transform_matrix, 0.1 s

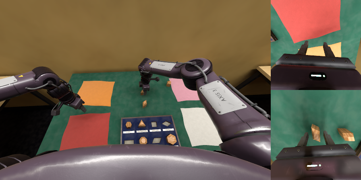R 587 -71 844, 0 0 -100, -99 -14 0, 53. L 380 350 942, 0 0 -100, 30 95 0, 53. Base. Head 0 54. Camera 129 3 1504, 58 0 -82, 0 -100 0
right matrix: 0.140 -0.990 -0.002 0.587 -0.990 -0.140 0.002 -0.071 -0.002 0.002 -1.000 0.844; gripper: 0.053
left matrix: -0.955 0.298 -0.004 0.380 0.298 0.955 0.002 0.350 0.005 0.000 -1.000 0.942; gripper: 0.053
base: 0.000 0.000 0.000
head: 0.001 0.951

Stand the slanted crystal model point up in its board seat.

right matrix: 0.140 -0.990 0.002 0.587 -0.990 -0.140 0.003 -0.072 -0.002 -0.002 -1.000 0.831; gripper: 0.049
head: -0.001 0.950
